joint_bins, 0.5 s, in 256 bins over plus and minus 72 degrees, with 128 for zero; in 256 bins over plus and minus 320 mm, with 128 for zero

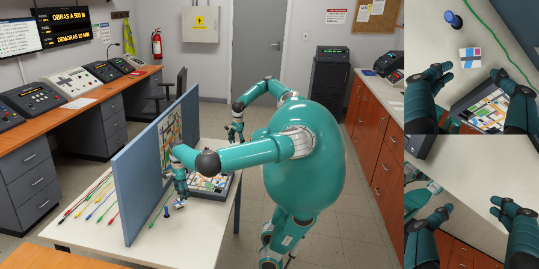R joints 64 86 -68 135 -97 76 -69, 308 -283 119, 1 0 -100, 69 -72 0, 68, tips 0 -43 146, 12 42 146, -12 42 147. L joints 80 53 -80 88 -93 77 3, 495 201 77, -2 2 -100, 66 -75 -2, 68, tips 0 43 145, 12 -42 147, -12 -42 147. Torso joints 486. Base. Camera 85 1243 910, 25 -87 -43, -96 -27 -1

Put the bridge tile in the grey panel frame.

128 128 128 128 128 128 128 137 128 128 128 128 128 128 128 128 128 126 128 128 123 129 127 133 137 128 128 128 128 128 128 128 128 128 128 128 128 128
